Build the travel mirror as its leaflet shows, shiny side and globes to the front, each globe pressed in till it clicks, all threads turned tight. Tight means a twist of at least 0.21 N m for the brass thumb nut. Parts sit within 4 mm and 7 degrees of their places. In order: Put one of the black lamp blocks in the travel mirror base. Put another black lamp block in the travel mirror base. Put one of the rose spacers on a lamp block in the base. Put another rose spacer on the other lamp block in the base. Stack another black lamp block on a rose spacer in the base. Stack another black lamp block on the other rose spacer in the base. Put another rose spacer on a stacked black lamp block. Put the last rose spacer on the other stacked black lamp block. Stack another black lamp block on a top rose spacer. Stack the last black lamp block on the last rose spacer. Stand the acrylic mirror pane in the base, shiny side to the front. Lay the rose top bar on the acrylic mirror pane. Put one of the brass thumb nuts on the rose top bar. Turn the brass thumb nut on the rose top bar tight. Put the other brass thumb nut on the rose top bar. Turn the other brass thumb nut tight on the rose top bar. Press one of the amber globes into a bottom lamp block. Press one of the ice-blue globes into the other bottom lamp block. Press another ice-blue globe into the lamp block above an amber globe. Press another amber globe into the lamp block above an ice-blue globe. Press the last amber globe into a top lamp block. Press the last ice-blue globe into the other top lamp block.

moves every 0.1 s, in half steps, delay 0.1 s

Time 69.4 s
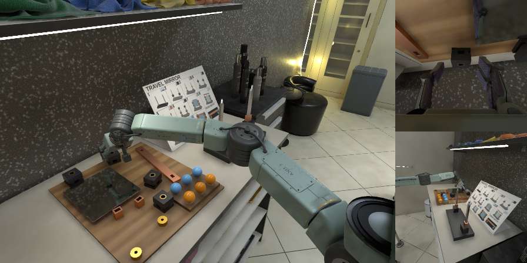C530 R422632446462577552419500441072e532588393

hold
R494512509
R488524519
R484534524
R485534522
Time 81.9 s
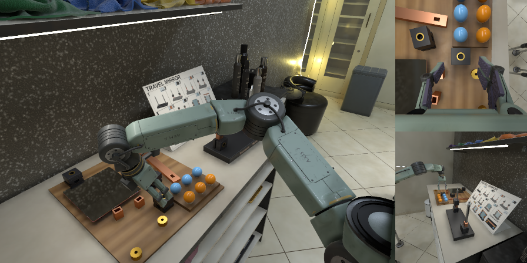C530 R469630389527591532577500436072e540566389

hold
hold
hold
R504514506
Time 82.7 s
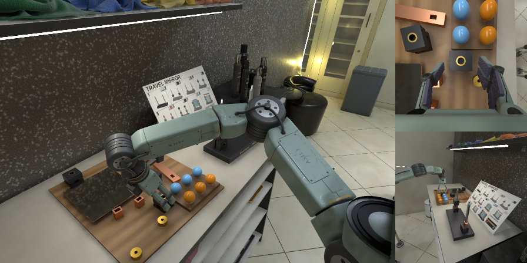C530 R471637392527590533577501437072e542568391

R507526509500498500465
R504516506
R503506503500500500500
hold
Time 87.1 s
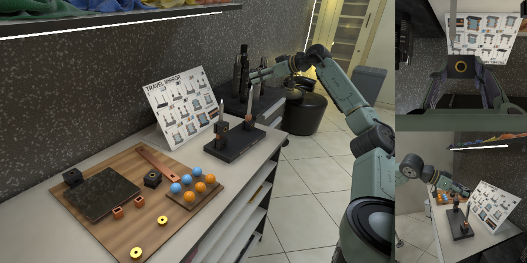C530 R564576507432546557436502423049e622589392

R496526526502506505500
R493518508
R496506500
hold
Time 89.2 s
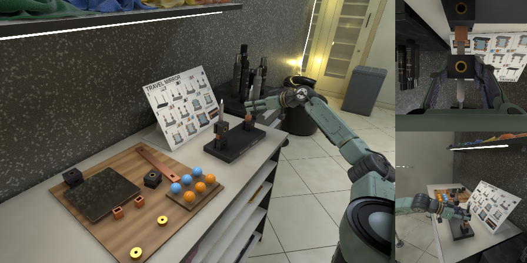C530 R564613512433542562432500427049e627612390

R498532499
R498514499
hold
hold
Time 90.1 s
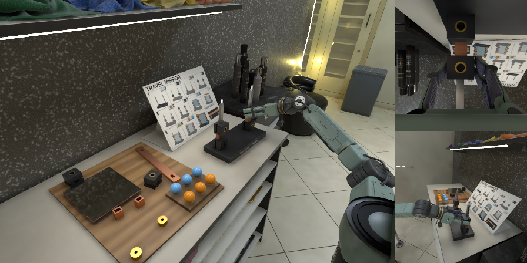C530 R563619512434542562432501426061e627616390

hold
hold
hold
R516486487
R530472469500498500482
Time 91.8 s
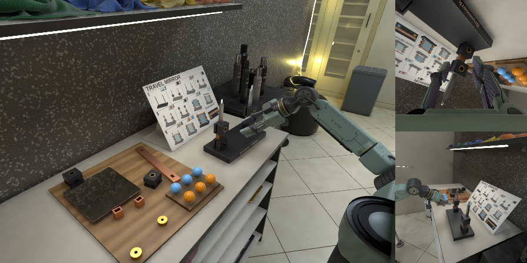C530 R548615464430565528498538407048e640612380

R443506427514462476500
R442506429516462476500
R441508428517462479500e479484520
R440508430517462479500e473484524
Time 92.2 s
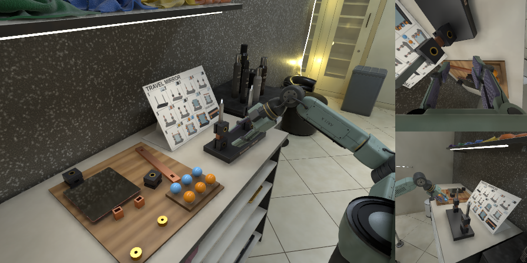C530 R535616448436575518530546417048e638606382

R437506431517462479500
R437506431517462479500
R437506431519462480500
R435506432519462480500
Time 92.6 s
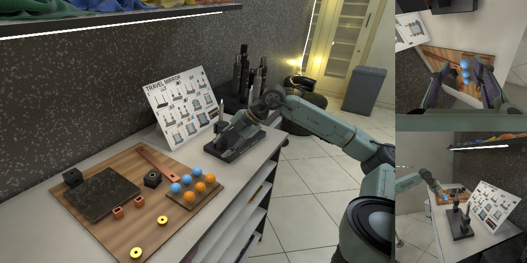C530 R521618433445583512560549436048e631601388

R434506434518462482500
R431506435520462482500
R432506438520462482500
R429506435520462482500
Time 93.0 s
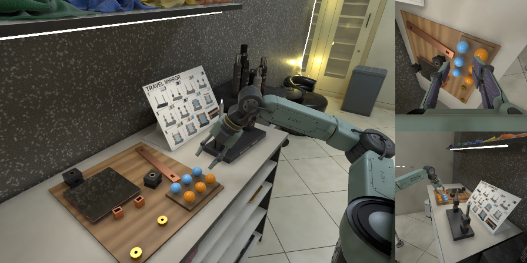C530 R506619418454588510581546464048e621594394

R429506437522462483500
R426506438522462483500
R425506440521464485500
R423506441521464485500
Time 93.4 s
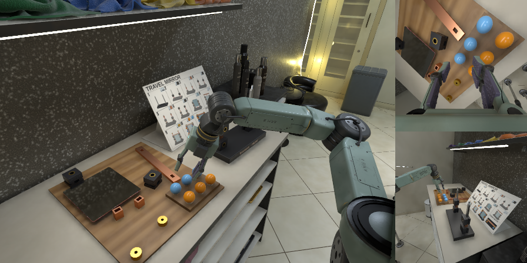C530 R490620404463592513593537497048e603584400

R423506441521462485500e397472510
R419504439523462486500
R418506441525464486500
R416506442525462486500
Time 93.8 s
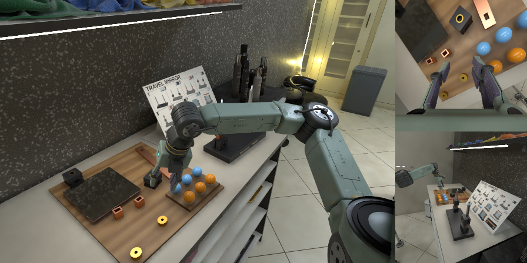C530 R472622391470593520593524529048e581577402

R413506443525462486500
R410508444524464488500
R419520461521470491500
R428532475516476492500
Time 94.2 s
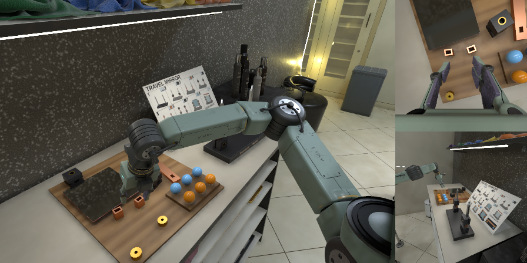C530 R453624379473592529582506557048e556571398

R454536492510486496500
R479534504
R494522509
R498508504
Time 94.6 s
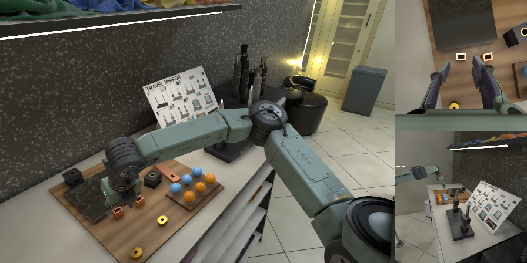C530 R445631378473591533577499564048e544573394

hold
hold
hold
R495514507500498500500
R490530513
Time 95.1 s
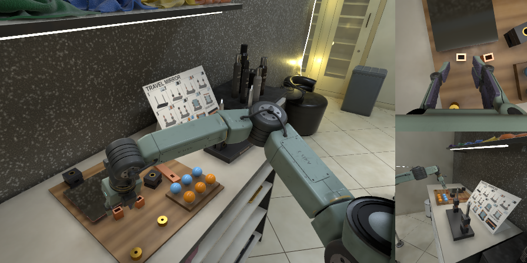C530 R444631378473591533577500564048e544574394

R487540516
R488540514
R489532511
R493524508499500502465
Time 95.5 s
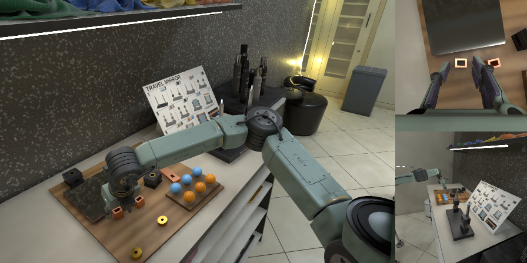C530 R442640381473591532576500564048e542578395

R495516507
hold
R499502502
hold
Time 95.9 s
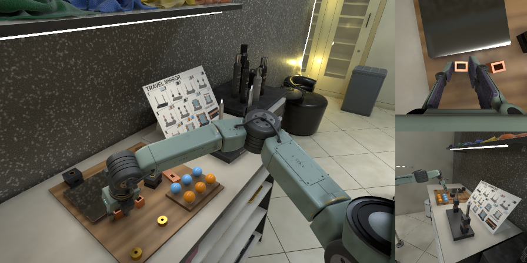C530 R441642382472591532576501564030e542580396

hold
R500480500
R502456501
R510438508
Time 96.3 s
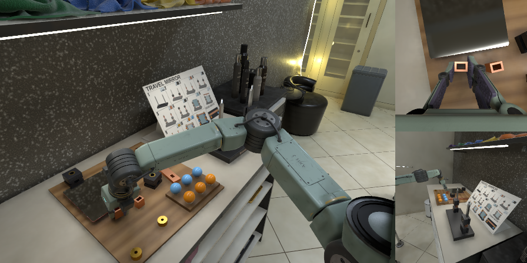C530 R441640383472591532576501564025e542579395

R520434519501500498500
R537438541503500497500
R554448559
R564454567503500499500e570490518
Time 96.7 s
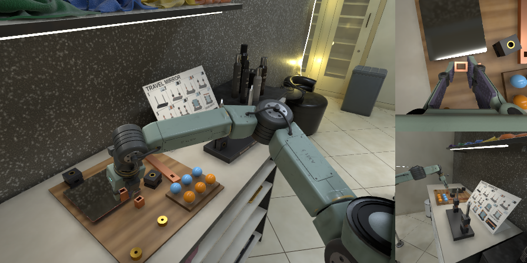C530 R447626389473590534576499564025e548573396

R565456569502500496500e566516523
R564456567502500496500e562518518
R563456569
R564456567502500496500
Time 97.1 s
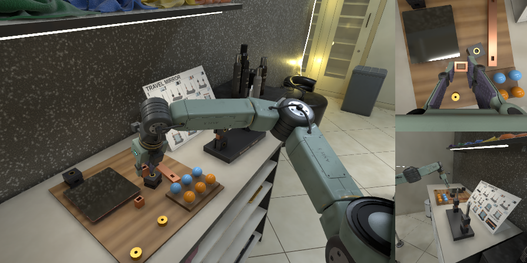C530 R461616404474590534576497565025e563574400

R565456569
R565456569501498498500
R565456569501498498500
R565456569
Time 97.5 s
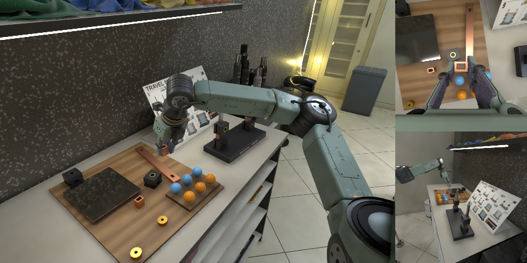C530 R475606419475591534576496565025e577572400

R565456568499498497500
R564456567
R565456569498498499500
R562458566500496500500
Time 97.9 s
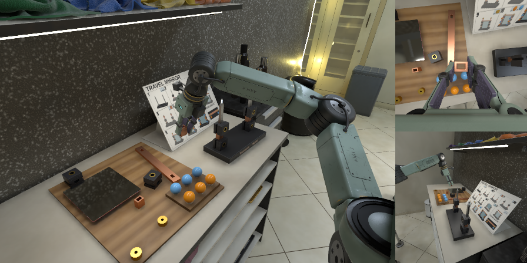C530 R490596434476591533575495566025e588570399

R564458567500496500500
R562456566499496502500
R564456567
R564456567499496502500
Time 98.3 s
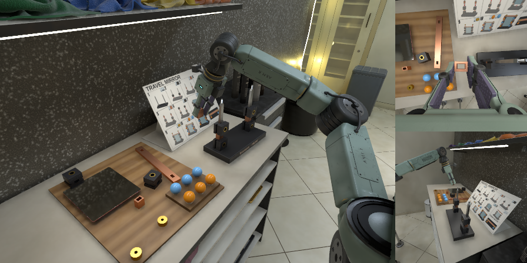C530 R504587448474591531572497569025e595569398

R565456569499494502500
R561458568499494502500
R560460565501496503500
R553476560501496503500
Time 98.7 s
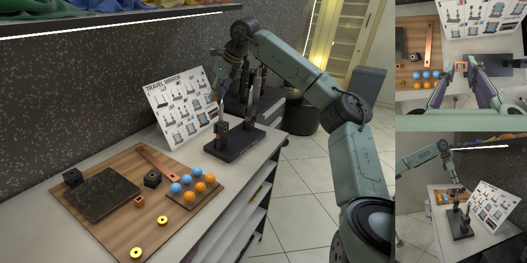C530 R518577463471591529569499572025e596568396

R542498551501496503500
R523518533
R507528516
R498520504
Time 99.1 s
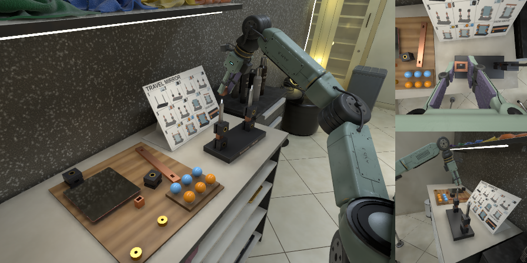C530 R526578473469591528568500574025e596568397

hold
hold
R500500500
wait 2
R498510499
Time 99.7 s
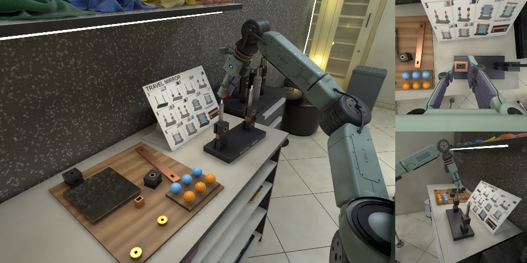C530 R525580473469591529568500574025e596569397

R496520498500498500500
R497524501
R500524500
R500524500
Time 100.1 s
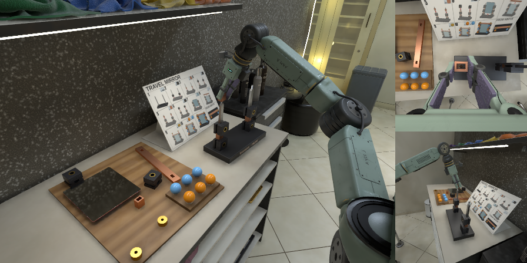C530 R525584473469591528567500574025e598571398

R500524500
R500526500
R500530500
R500546500e517534505
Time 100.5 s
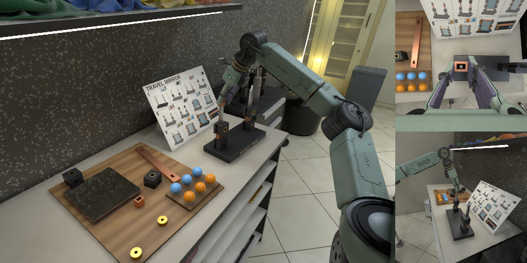C530 R525589473469591528567500574025e600574398

R500560500499500502500
R500566500
R500560500
R500542500
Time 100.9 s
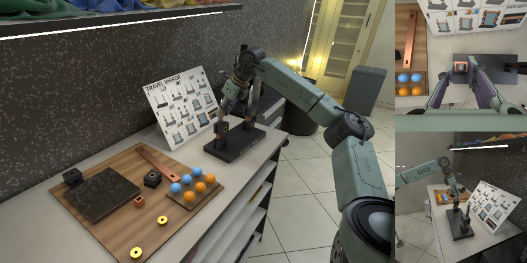C530 R525602473468590528567501574025e604582399

R500530500
R500514500
hold
hold
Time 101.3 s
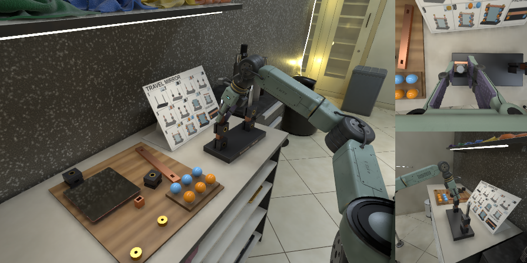C530 R525608473468590528567501574025e606586399

R500502500500500500517
hold
hold
hold
hold
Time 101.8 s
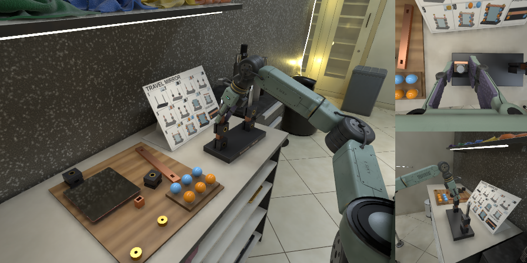C530 R525608473468590528567500574037e606586399

hold
hold
hold
R507478494
R514454486501500498506
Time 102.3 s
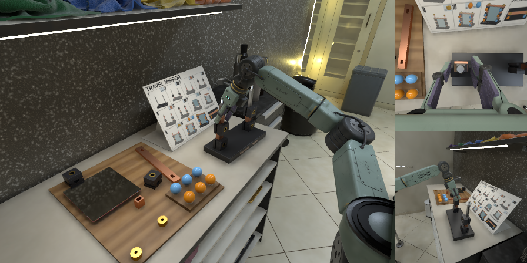C530 R525608473468591528567501574042e606586399

R520438471
R523442453503502497500
R520472430507506494500
R510508411511508489500
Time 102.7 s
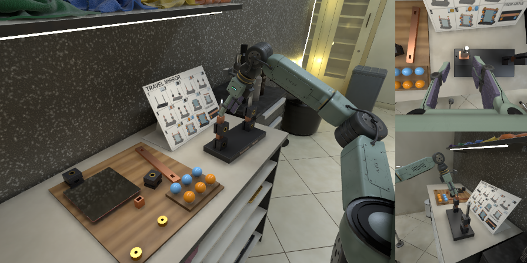C530 R529595465470590531568497573048e610580396

R494528403515510489500
R477536402516508492500e531498482
R462538407517506494500e512496492
R453536414518504499500e498494499
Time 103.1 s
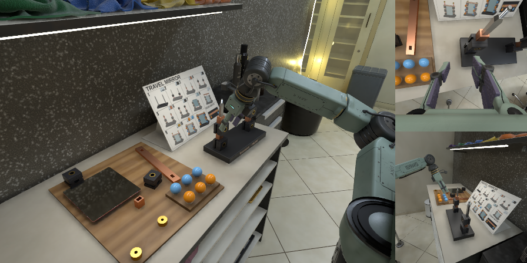C530 R527601444479587544572484567048e620578391

R447536418519502501500
R441540418518500503500
R439538421517498507500
R436538422517496511500
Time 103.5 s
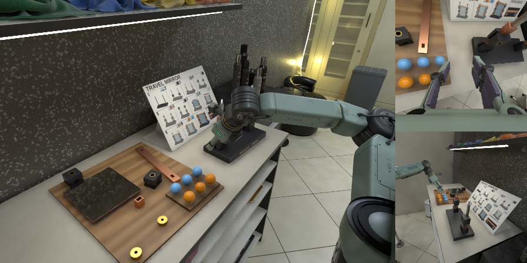C530 R515610426479580557573475563048e618576392

R432536423516492515500
R431536425514490519500
R432536427511488520500
R430536427508486523500
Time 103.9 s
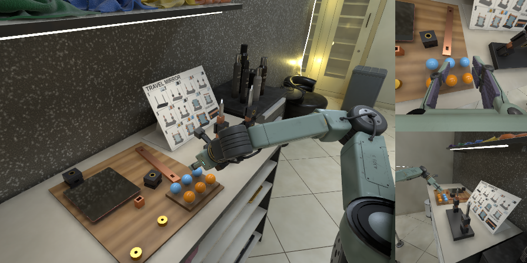C530 R500617409466569564573476564048e609577396

R426536427505484526500
R425536429502482527500
R426536431498480527500
R427536436496478526500
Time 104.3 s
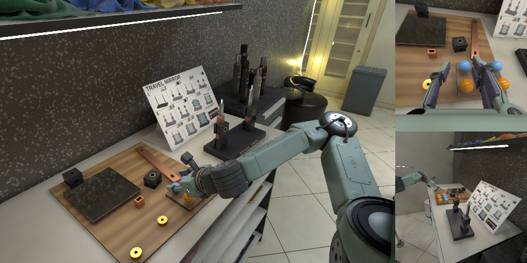C530 R484625393446558561568487572048e596584402

R426538453495482524500
R431536479495486517500
R446532500e470532505
R469522511498498504500e484514502
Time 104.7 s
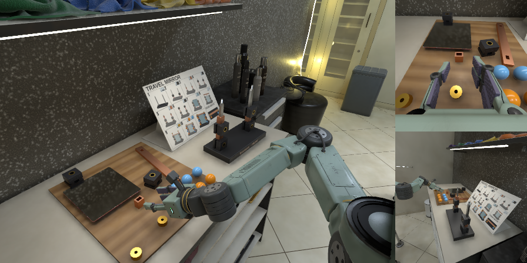C530 R468634385431551552560500580048e585597405

R485510511
hold
hold
hold
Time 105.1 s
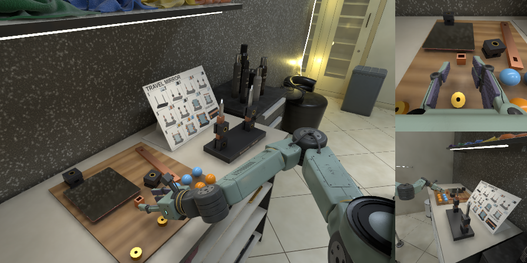C530 R465636386430550551560501580048e583599406

hold
hold
R487508510502498501500
R475514518
R471520523
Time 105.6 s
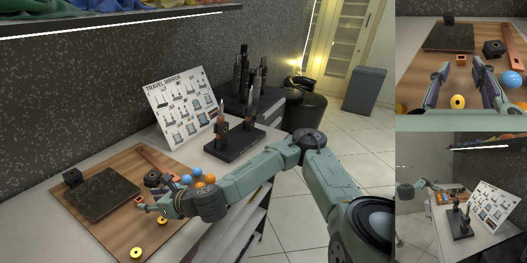C530 R464637388430550551559500581048e582599406

R471520523
R475518520
R479514515502500501465
R487508510
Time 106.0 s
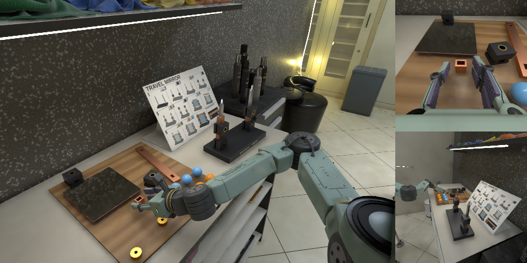C530 R458641392430549551559500581048e579602406

R496504505
hold
R500500500
Re497492501
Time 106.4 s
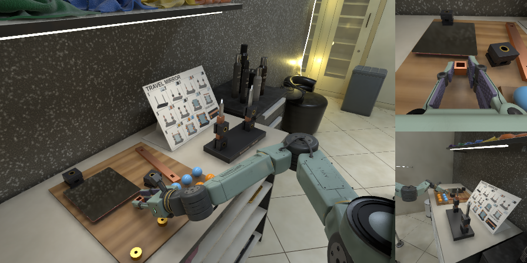C530 R457642394430549552559500581026e578604406

hold
hold
hold
R500476500
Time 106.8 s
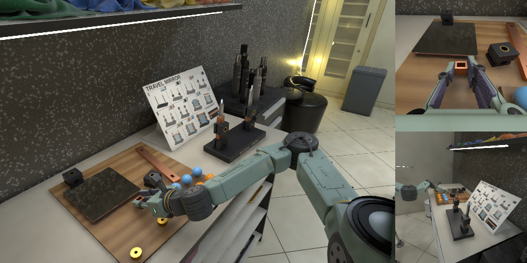C530 R457642393430549552559500581025e578603406

R502452501
R518438509502502496500
R537434521503506493500e530444495
R562444538505510489500e554438489
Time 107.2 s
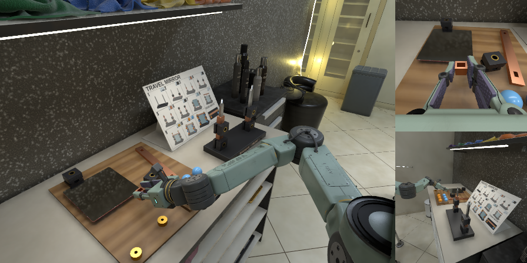C530 R459631395431550553560498580025e580597406

R581458550505514487500e571448485
R587466557505514487500e581456481
R587464561505514487500
R585466562503512486500
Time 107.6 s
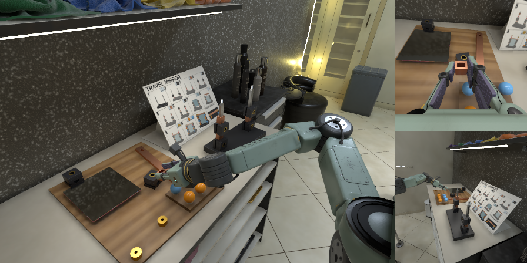C530 R476622406441554561566489574025e594586403

R584466564499512487500
R581464565498510488500
R579464566498508488500e574474461
R580464569497508490500
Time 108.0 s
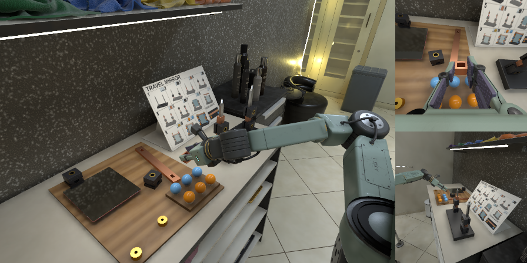C530 R495614420451559565571483569025e612580396

R580464569495508491500
R578464573494506493500
R574464573493504495500
R572464572494502498500
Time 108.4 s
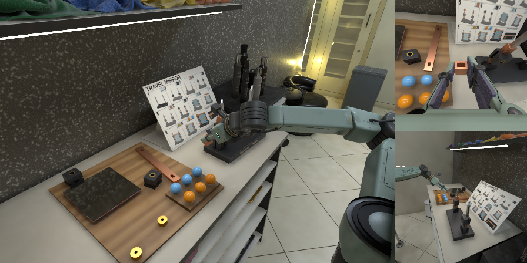C530 R512606435458564564573481566025e626577387

R573462575494502500500
R571462576493500501500
R568464577493500501500
R564464578497498503500
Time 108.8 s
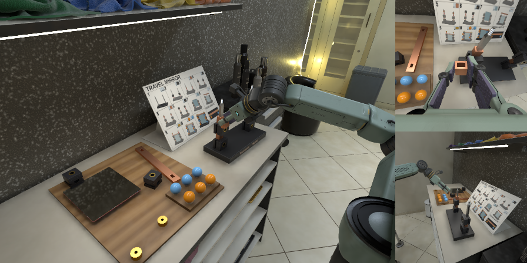C530 R528598452458568560573485567025e634579382

R563464579498498506500
R562464581497498507500
R559464582499496508500
R559462584500496511500
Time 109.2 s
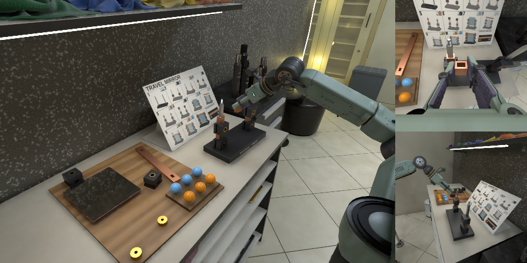C530 R541590469454568557572491569025e635583382

R558460586502496512500
R555462587504496512500
R553462588506496513500
R550462589509496515500
